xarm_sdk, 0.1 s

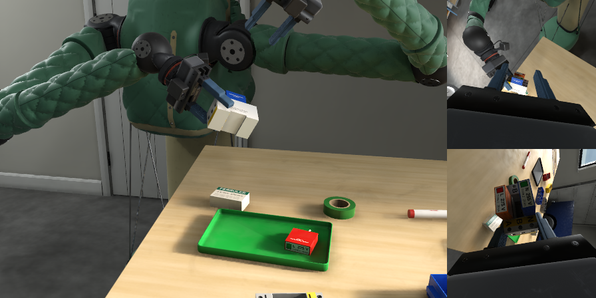R 575 396 179, 16 84 -52, 15 50 85, 54. L 463 444 334, -7 -66 -75, -56 64 -52, 54. Camera 1417 758 449, -86 -36 -35, -39 92 0
right.set_servo_cartesian([575.0, 396.5, 179.3, 121.2, -2.8, 167.7])
right.set_gripper_position(416)
left.set_servo_cartesian([463.2, 444.1, 333.7, -145.4, -24.9, -155.0])
left.set_gripper_position(416)

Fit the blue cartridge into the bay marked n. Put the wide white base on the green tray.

right.set_servo_cartesian([600.4, 410.3, 167.8, 124.5, -13.8, 159.7])
right.set_gripper_position(337)
left.set_servo_cartesian([463.5, 444.1, 333.8, -145.4, -25.0, -155.0])
